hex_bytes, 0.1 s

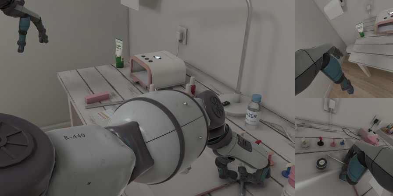R 241 527 592, 4 98 18, 97 0 -24, 5, tips 25 39 131, 27 74 134, 8 54 90. L -458 343 1184, 0 100 0, -33 0 -94, 119, tips 21 13 152, 30 -130 154, 6 -130 154. Camera 524, 0 44 90, 100 -1 0

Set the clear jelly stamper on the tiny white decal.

8038037E9800800800F7C8008008008008008008008017E9800800800800800800000800800800800800800800800800
